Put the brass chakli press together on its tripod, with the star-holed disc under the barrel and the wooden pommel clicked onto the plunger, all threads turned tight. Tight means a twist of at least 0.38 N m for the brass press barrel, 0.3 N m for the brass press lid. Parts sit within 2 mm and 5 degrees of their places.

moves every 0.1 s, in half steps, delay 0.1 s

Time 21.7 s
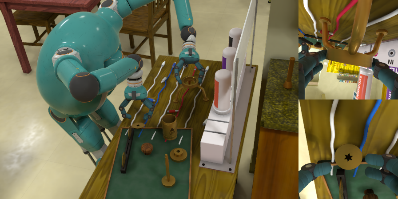C538 R469752539497596473599500488049t500466631i512532631m488533631e436674492 L526739583493544410599514499071t500543647i512460649m488449647e515677699

R499510496
R501510496
R501510496
R499510496
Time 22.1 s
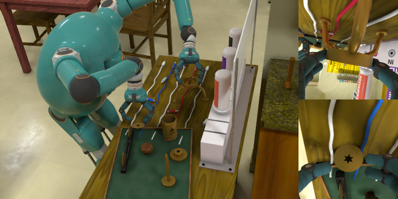C538 R469755538497596473599500488049t500466631i512532631m488533631e436675491 L526739583493544410599514499071t500543647i512460649m488449647e515677699

R499508496
R499508496
R500510498
R500510498
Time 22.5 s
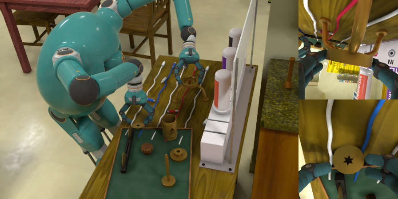C538 R469757537497596474599500488049t500466631i512532631m488533631e436676491 L526739583493544410599514499071t500543647i512460649m488449647e515677700

R500508498
R500508498
R500510498
R500508498
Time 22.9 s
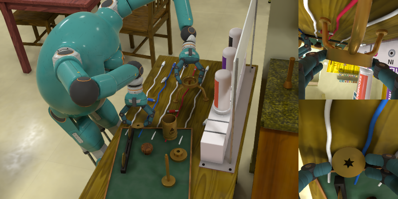C538 R469759537497596474599500488049t500466631i512532631m488533631e436677491 L526739583493544410599514499071t500543647i512460649m488449647e515677700

R500504498
hold
R500500500
hold
hold
Rm500500501
hold
hold
hold
R500502498m500501501
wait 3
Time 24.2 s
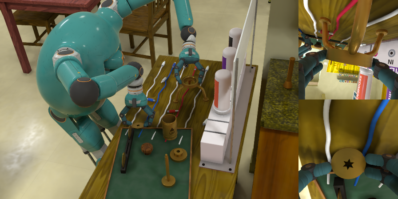C538 R469759537497596473599500488046t500468630i512531631m488531631e436678491 L526739583493544410599514499071t500543647i512460649m488449647e515677700

hold
Rt500505499i500495499m500496499
hold
Rm500496499
Rt500499500i500499499m500499499
Rt500501500i500497499m500497499
R500502498t500503499i500496499m500496499
Rm500497499
R500504500t500504499
hold
hold
R500502500
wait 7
R500492500
R500480502
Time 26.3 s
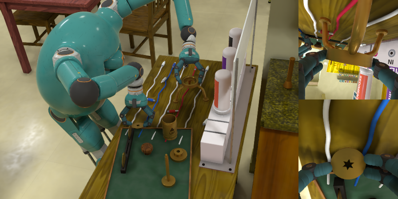C538 R469759537497596474599500488046t500467630i512530631m488530630e436678491 L525739583493544410599514499071t500543647i512460649m488449647e515677700

R504466507500496500500
R509458512502492500500
R521452520502484500500
R531452527504474501500
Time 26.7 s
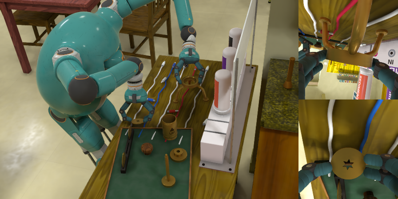C538 R470751539498597474600500493046t500467631i512530631m488530630e436673492 L526739583493544410599514499071t500543647i512460649m488449647e515677700

R544460537506464501500
R554468543506456501500
R556472546507454502500
R556474546509454502500e535488525
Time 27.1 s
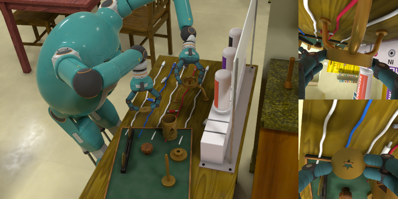C538 R481743547504598479598500521046t500467631i512530631m488530630e443671496 L526739583493544410599514499071t500543647i512460649m488449647e515677699

R558474544509454502500
R556474544507452502500
R556474544507452502500
R558474544507454504500
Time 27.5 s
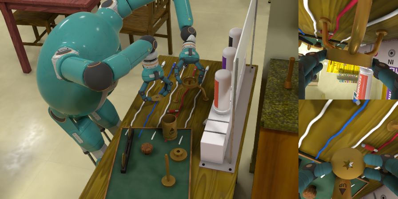C538 R493738557508599487584500554046t500467631i512530631m488530630e451670502 L526739583493544410599514499071t500543647i512460649m488449647e515677700

R558474546505454505500
R556474546505452505500
R558474544505452505500e540498540
R558474544506452507500
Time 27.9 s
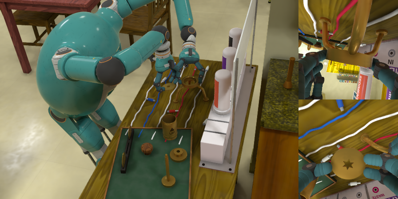C538 R506732567507600494561500579046t500467631i512530631m488530630e460670510 L526739583493544410599514499071t500543647i512460649m488449647e515677700

R558474546503452505500
R558476546503452505500
R556482544501454506500
R551494541501458506500
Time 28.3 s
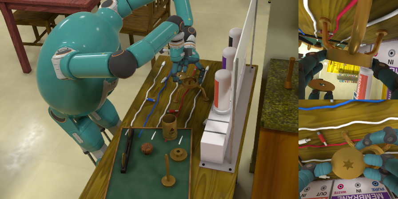C538 R518726577503600499529500596046t500467631i512530631m488530630e470671521 L526739583493544410599514499071t500543647i512460649m488449647e515677700

R539514532501468504500
R525530519500480502500
R512534507500490500500
R504526501e502508500
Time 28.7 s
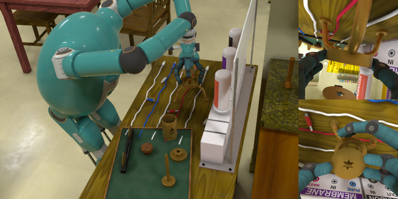C538 R526730583500600500509500600046t500467631i512530631m488530630e475676527 L526739583493544410599514499071t500543647i512460649m488449647e515677700

R500514500e500502498
Re500496502
hold
hold
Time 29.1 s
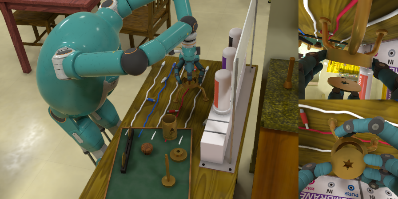C538 R526733583500600500508500600046t500467631i512530631m488530630e475675527 L526739583493544410599514499071t500543647i512460649m488449647e515677700

R500502500
R500504500
R500508500
R500510500
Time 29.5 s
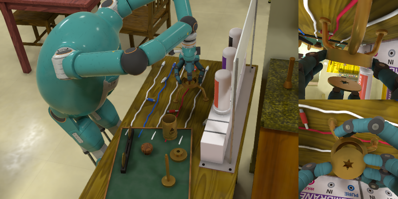C538 R526733583500600500508500600046t500467631i512530631m488530630e475676527 L526739583493544410599514499071t500543647i512460649m488449647e515677699

R500510500
R500510502t500504498m500498500
R500510502
R500510502
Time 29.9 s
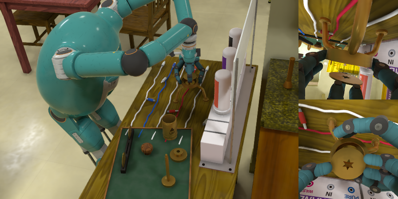C538 R526736583500600500508500600046t500467630i512530631m488530631e476677527 L526739583493544410599514499071t500543647i512460649m488449647e515677700

R500510502
R500510500
R502510500
R502510500
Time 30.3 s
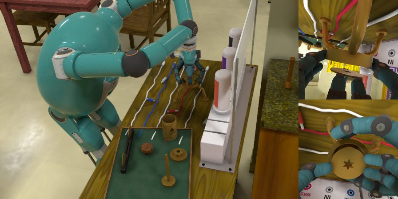C538 R526738583500600500508500600046t500468630i512531631m488531631e476678527 L526739583493544410599514499071t500543647i512460649m488449647e515677700

R500510502
R500510502
R500510500
R500510500
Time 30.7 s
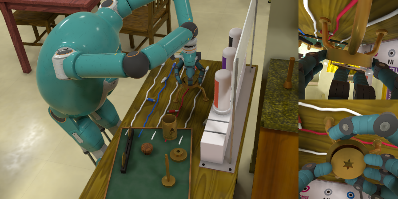C538 R527740583500600500508500600046t500468630i512531631m488531631e476680527 L526739583493544410599514499071t500543647i512460649m488449647e515677700

R500508500
R500508500
R500500500
hold
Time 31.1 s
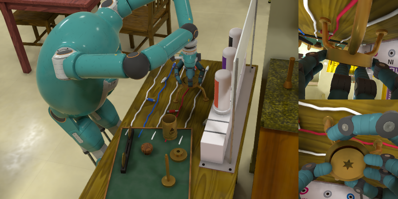C538 R526741583500600500508500600046t500467630i512530631m488530631e476680527 L526739583493544410599514499071t500543647i512460649m488449647e515677699

hold
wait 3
R500498500t500502499i500498499m500499500
Rt500501500i500499500m500499500
R500496500t500498502i500501500m500501500
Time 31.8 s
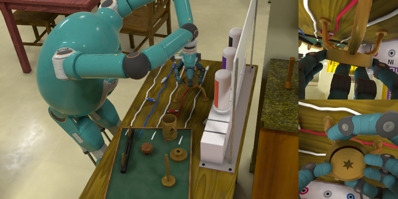C538 R526741583500600500508500600046t500467630i512530631m488530631e476680527 L526739583493544410599514499071t500543647i512460649m488449647e515677699

R500494500t500497504i500503502m500503502
R500494500i500506505m500506505
R498494500t500499501
R498488500i500502503
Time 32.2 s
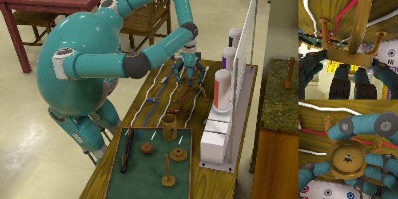C538 R526740583500600500508500600053t500464633i512535634m488535634e476679527 L526739583493544410599514499071t500543647i512460649m488449647e515677700

R500480498i500500501
R499468494
R495458489t500499501
R491454482
